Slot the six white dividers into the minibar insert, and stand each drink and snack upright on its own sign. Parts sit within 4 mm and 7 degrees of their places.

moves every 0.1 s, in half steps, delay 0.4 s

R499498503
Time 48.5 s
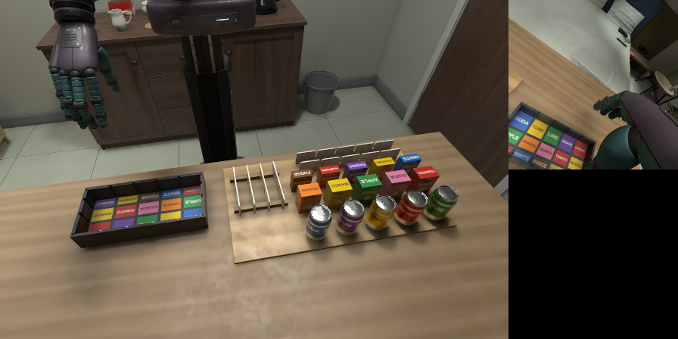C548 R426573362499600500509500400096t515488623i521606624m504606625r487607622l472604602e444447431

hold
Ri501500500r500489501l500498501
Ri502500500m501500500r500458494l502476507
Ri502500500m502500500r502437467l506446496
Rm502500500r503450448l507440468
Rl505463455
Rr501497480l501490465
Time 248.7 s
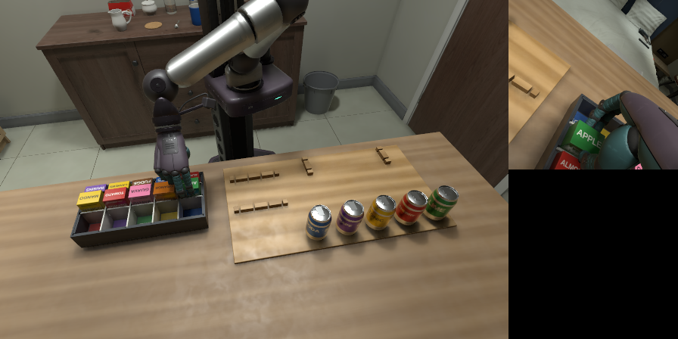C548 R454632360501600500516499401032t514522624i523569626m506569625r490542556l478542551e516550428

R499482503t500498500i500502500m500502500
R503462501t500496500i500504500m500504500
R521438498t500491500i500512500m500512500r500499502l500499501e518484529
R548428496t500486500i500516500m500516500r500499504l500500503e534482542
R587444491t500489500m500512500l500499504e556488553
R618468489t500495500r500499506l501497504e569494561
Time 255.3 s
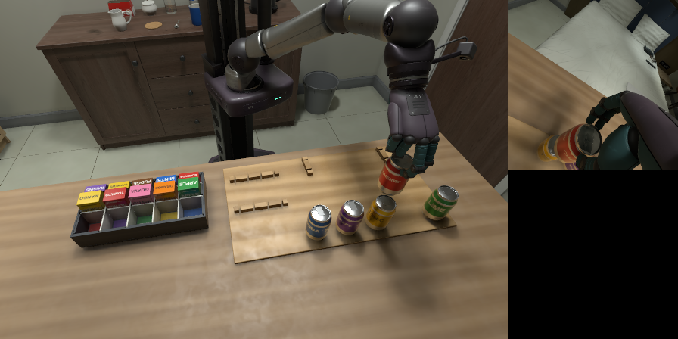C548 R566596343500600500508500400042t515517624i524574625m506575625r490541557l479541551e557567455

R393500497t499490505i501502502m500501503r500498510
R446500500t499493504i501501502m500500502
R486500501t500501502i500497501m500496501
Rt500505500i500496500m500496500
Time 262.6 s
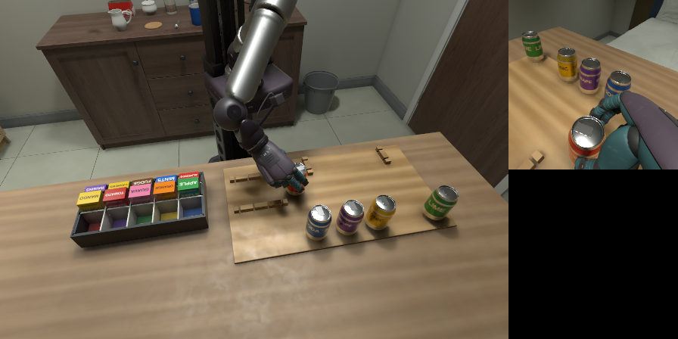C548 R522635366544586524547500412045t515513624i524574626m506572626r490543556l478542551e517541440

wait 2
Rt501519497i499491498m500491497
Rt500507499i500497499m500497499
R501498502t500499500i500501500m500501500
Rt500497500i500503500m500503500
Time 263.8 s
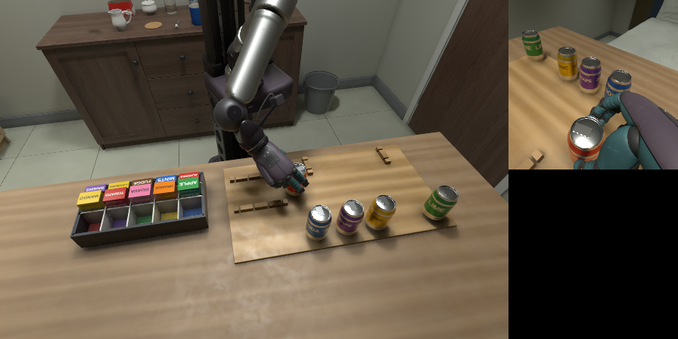C548 R522636366544587524547501412052t516509624i524577626m506575626r490543556l478542551e517541440

R499494503t500502500r500500502l500500502
R499480503r500500502
R498462501r500500502
R498450501500502500500l501500502
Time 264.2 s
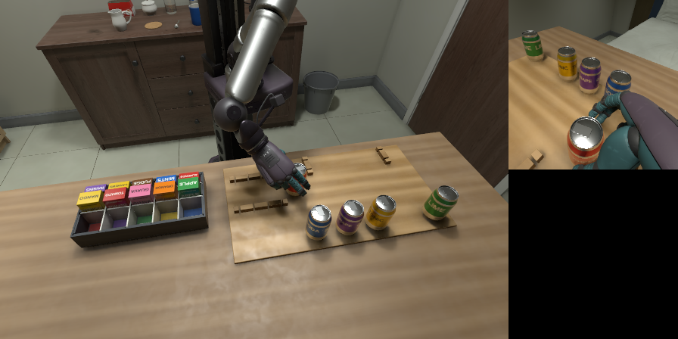C548 R522636366544587524547501412068t515505624i524587626m506587626r490540563l478539556e517541440

R499448503498508501500
R500460504497530508500e506470564
R500474506495552515500e516464593
R501486508494568522500e520464608
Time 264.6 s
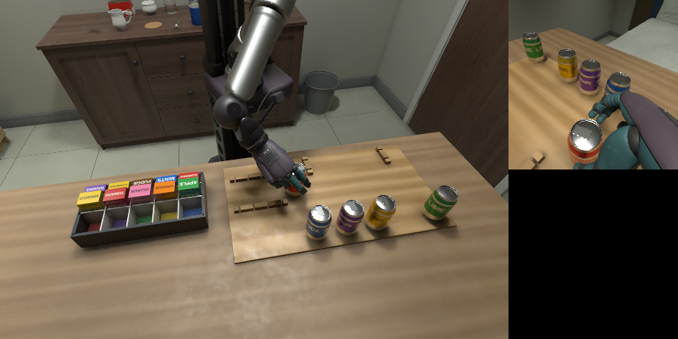C548 R522633366544587524547501412066t515506624i524587626m506587626r490540565l478539558e517540441

R501490508497574525500e523472611
R501492508500576526500e545492601
R502492506501576525500e591526588
R503492503501574525500e648574579
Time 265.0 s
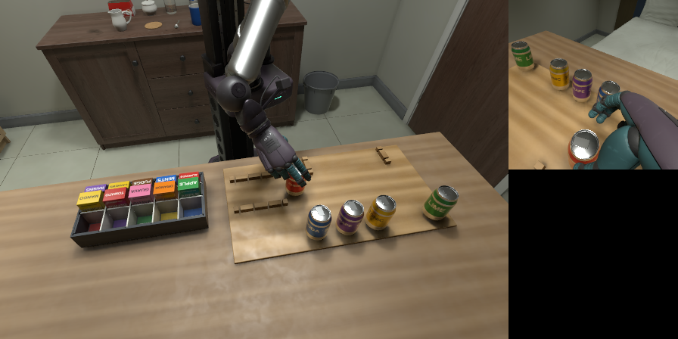C548 R522626366543589516533501406066t515506624i524587626m506587626r490540566l479539559e517535451

R504488500504574526500
R506486500506576526500
R504486500510576524500
R503488501513576523500
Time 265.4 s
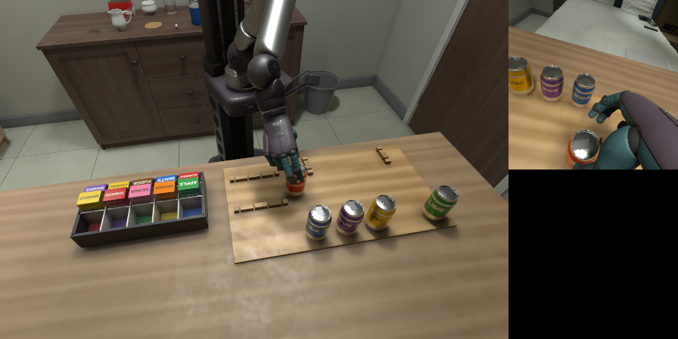C548 R522625367533595499488503401066t515506624i524587626m506587626r490540566l479539559e525533469

R501492502517576521500
R501496502518574519500e554618446
R501502502519566514500
R499502503514544507500
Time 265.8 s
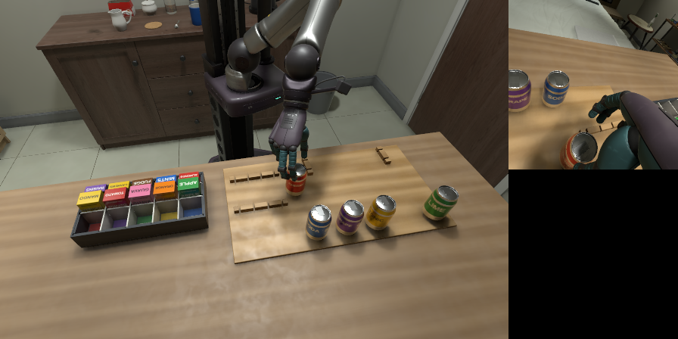C548 R523623366516598491446501416066t515506624i524587626m506587626r490540566l479539559e556556478

R497502503508522503500
hold
R498500501
hold
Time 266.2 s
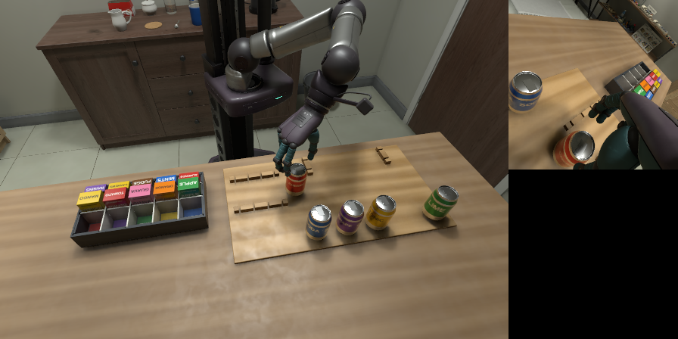C548 R523622367502600497415500447066t515506624i524587626m506587626r490540566l479539559e567578471

R497500499500502500500
R498500501500512500500
R496500501500522500500
R496500501500530500500
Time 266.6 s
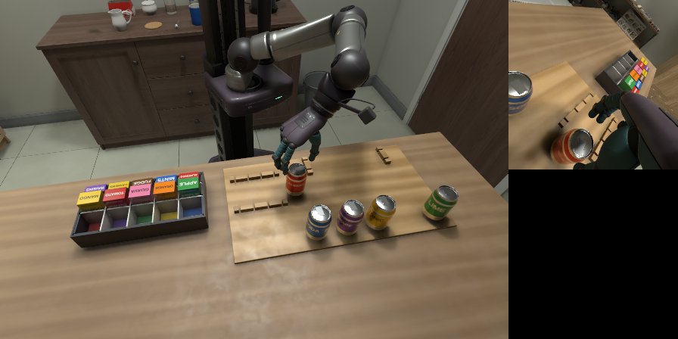C548 R523622367500600500410500456066t515506624i524587626m506587626r490540566l479539559e567580468

R494500502500534500500
R496498501500534500500e499520470
R497498503501532497500
R496500501502522499500
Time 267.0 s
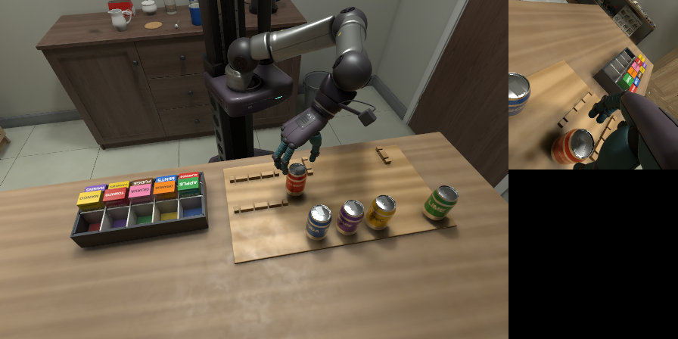C548 R523622367500600500408500462066t515506624i524587626m506587626r490540566l479539559e567581466

hold
R496498501500504500500
R498498501
hold
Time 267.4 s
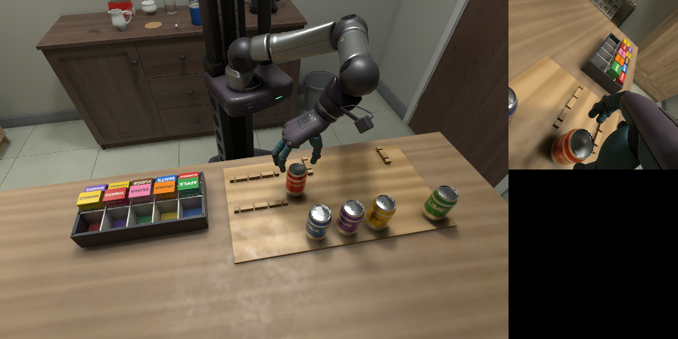C548 R523623367500600500402500481066t515506624i524587626m506587626r490540566l479539559e567584461

R498502501t500505500i500497500m500495500
R496516501
R497530503t500505500i500496500m500495500
R497534503t500504500i500496500m500495500
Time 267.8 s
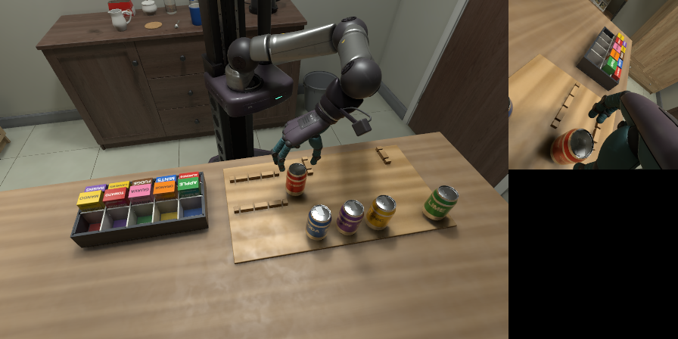C548 R523623368500600500401500486066t515506624i524587626m506587626r490540566l479539559e567585460

R499528503497500499500t500504500i500496500m500495500e507518506
R496516501t500504500i500495500m500495500e505516502
R498508501t500504500i500495500m500494500
R496502501500500500500t500499500i500494500m500494500
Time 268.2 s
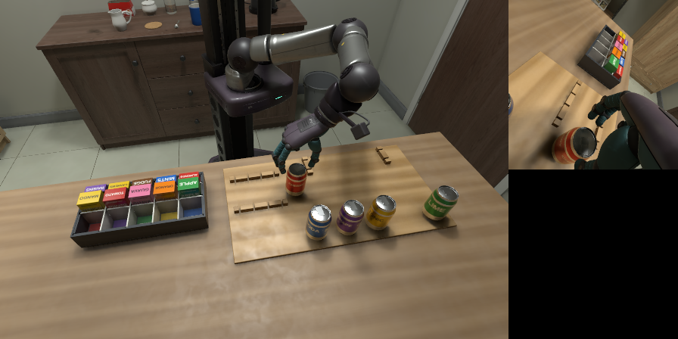C548 R523626368500600501401500486056t515511624i524583626m506582626r490540566l479539559e567586460

Ri500494500m500499500
Rt500504500i499497500m500498499
Rt501516498i499496499m500495498r500500498l500500498
Rt502524496i499492498m500490497r500500497
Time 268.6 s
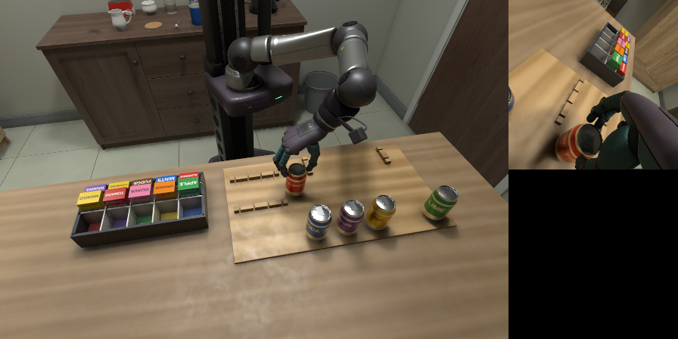C548 R523629368500600499401500486048t515514624i524578626m506576626r490540566l479539559e568588461

R498498501t502525495i499489498m500489497l501500497
R497482499t502525495i499488498m500488497r500500497
R496458500r500500497l501501498
R488422496t501524495r500500497l500500498
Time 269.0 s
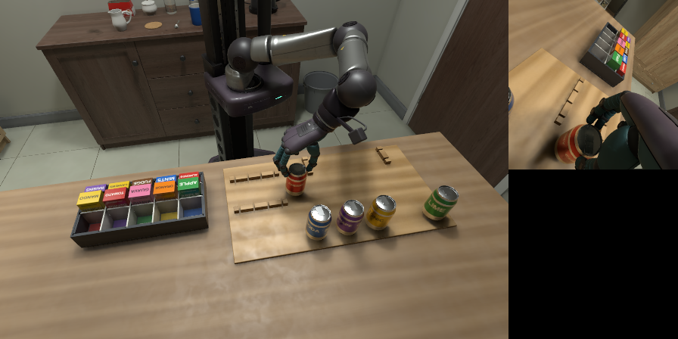C548 R523629368500600500401500486046t515515624i524576626m506575625r490540565l479539558e568588461

R474396495500498500500r500500497l500500498e480454482
R443388486500494500500
R411398477500486500500r500501497l500501498
R379428471500474500500
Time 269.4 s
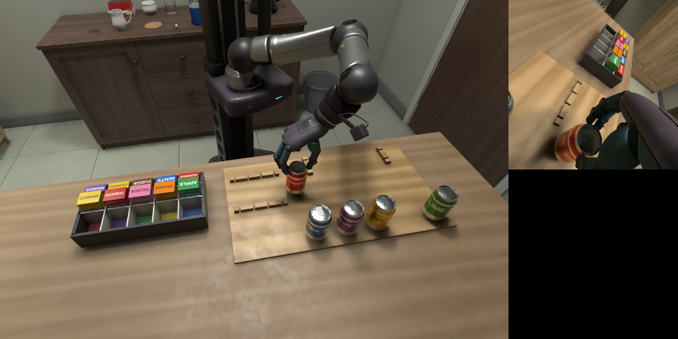C548 R523625368500600500401500486044t515516624i524575626m507574625r490540562l479540555e568587461

R361460465499462498500e455436468
R351484462499454498500r500501498l500501498e450436466
R347494462498450501500
R347498462498450501500
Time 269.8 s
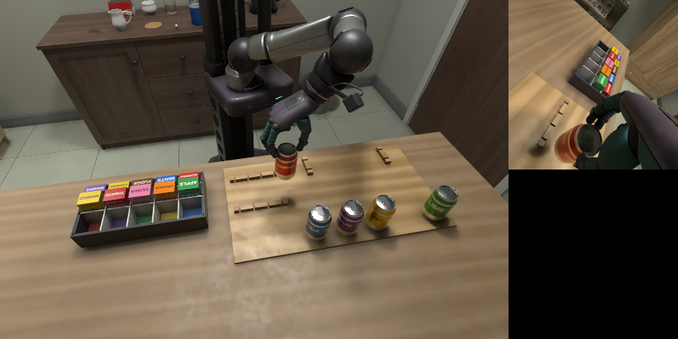C548 R512607365500600500402500481044t515516624i524575626m507575625r490541558l479540553e563578457

R347500462498450501500t502524495r499502499
R347500462498450501500e393418452
R347500462496450501500e377422450
R347500462496448500500e363430449
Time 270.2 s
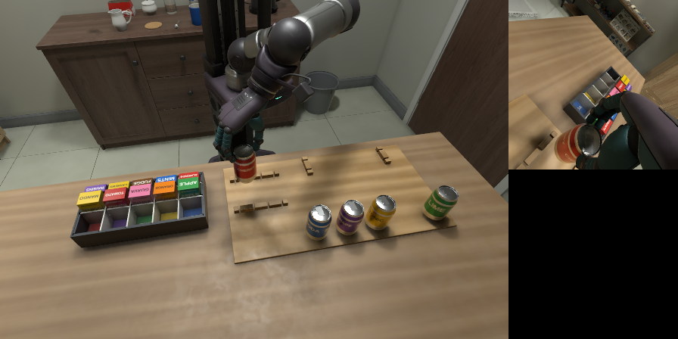C548 R487603358501600501411501455044t515516624i524575626m507575625r490542556l478542551e554565450

R346498460496448500500
R346498460497450499500
R348496459498450501500
R349496461498450501500e341502441
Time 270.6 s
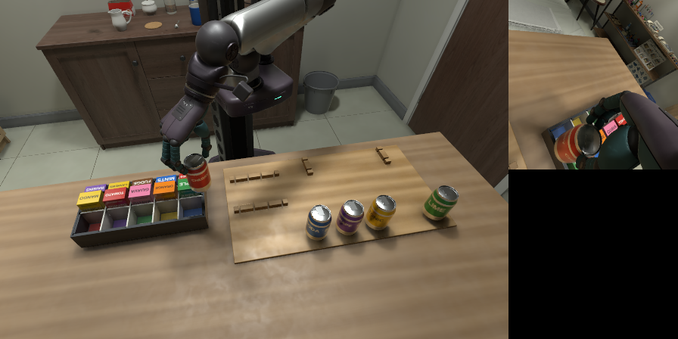C548 R460604352501600501428502430044t515516624i524575626m507575625r490543556l478542551e536551442

R349498461496450500500e340524439
R349500461496452500500e336544439
R353504462497456499500e333560444
R371524468497466499500e354568453
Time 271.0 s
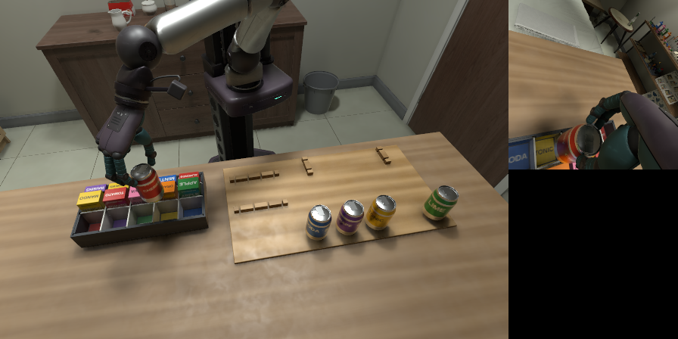C548 R433604345501600502453502412044t515516624i524575626m507575625r490543556l478542551e509543433

R398544476497478499500
R440556485
R474550495
R496532500
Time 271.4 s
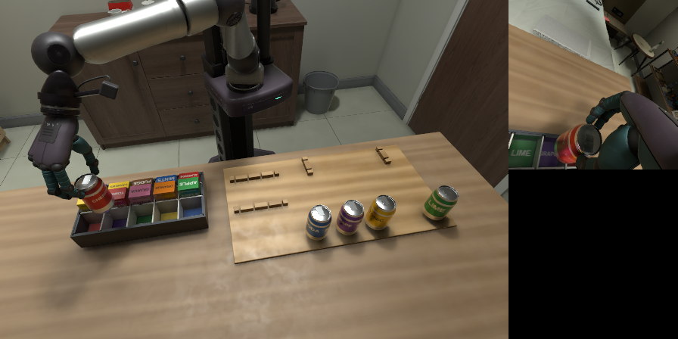C548 R407604338501600502479502402044t515516624i524575626m507575625r490543556l478542551e480549422

hold
hold
hold
hold
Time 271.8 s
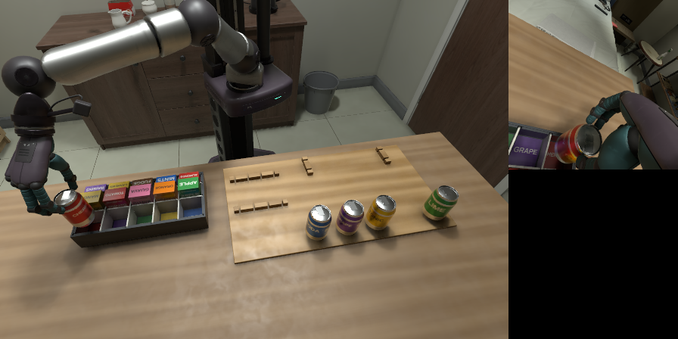C548 R396613336501600501486501401044t515516624i524575626m507575625r490543556l478542551e465558418

hold
Rt503524495
R504496505
hold
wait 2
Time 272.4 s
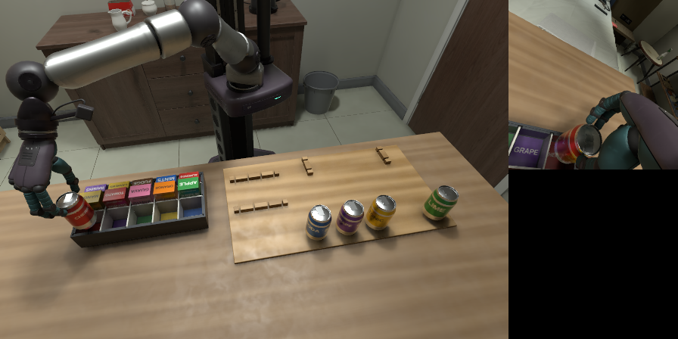C548 R396615335501600501486501401044t515516624i524575626m507575625r490543556l478542551e465558417

R499496509
R497494514498500501500
R497494514
hold
hold
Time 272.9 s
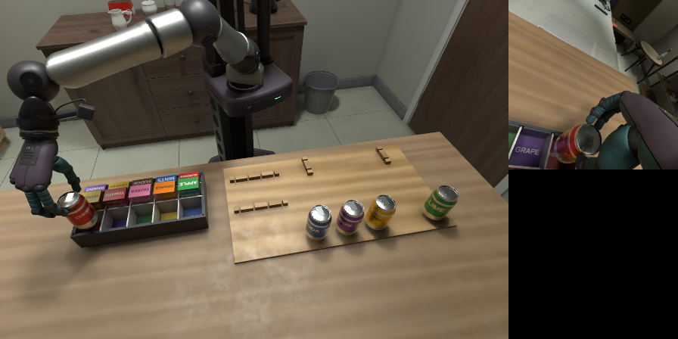C548 R397615336501600501486501401044t516516624i524575626m507574625r490543556l478542551e466558417

hold
R499500503
R497506503
R497516503
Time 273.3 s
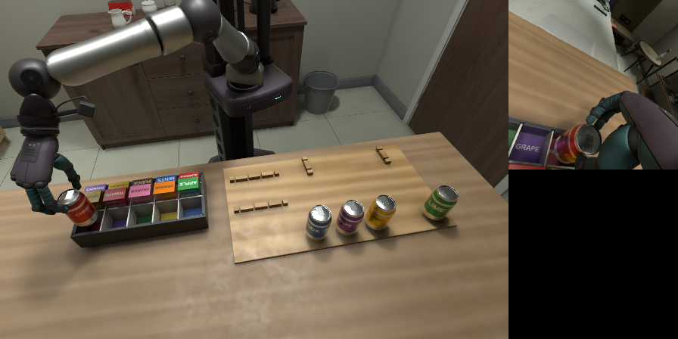C548 R396614337501600500486500401044t516516624i524575626m507574625r490543556l478542551e466556418

R499526503
R501540502
R501554504
R501554504
R501544504
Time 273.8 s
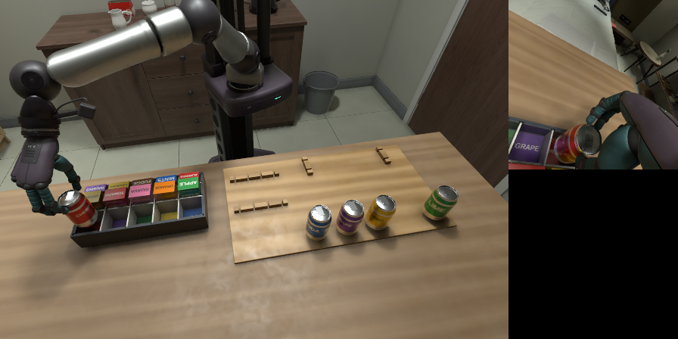C548 R396616337501600500486500401044t516516624i524575626m507574625r490543556l478542551e466557418

R501528502
R501516502
hold
R501500504501500502500t501524495m499488497
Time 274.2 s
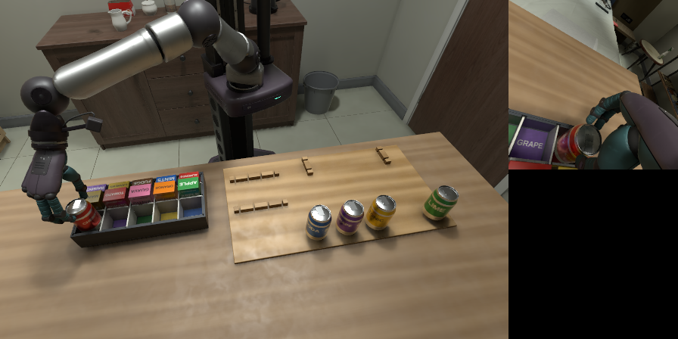C548 R396624337501600500486501401044t516516624i524575626m507574625r490543556l478542551e466558417

hold
hold
hold
R499496503t500519497i499491499m500491498
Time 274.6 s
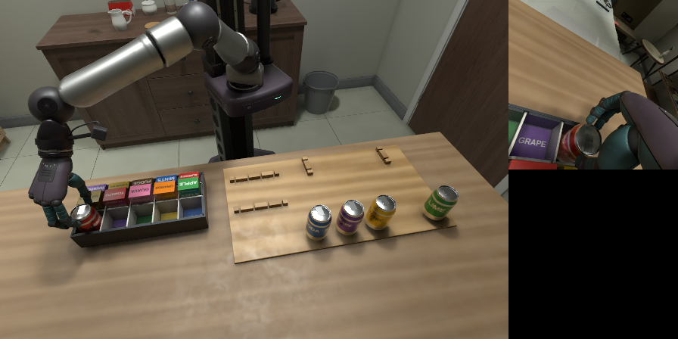C548 R396629337501600500486500401044t516516624i524575626m507574625r490543556l478542551e465559416

R499492503t500506499i500497499m500497499
R501476502t500499500i500501500m500501500
R505458502t500497500i500503500m500503500e510492503
R531436503t500494500i500506500m500506500e530476510
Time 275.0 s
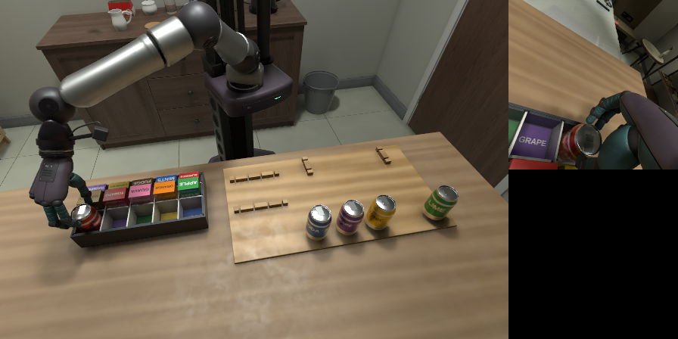C548 R396629337500600501486501401044t516516624i524575626m506574626r490543556l478542551e466559416

R564428503t500491500i500511500m500512500r500498504l500499504e552462518
R603438504500498500500r500499503l500499503e578448529
R631460504500496500500r500498507l501498506e593446534
R649480505500492500500t500499500i499501500r500499504l501500503e599448538
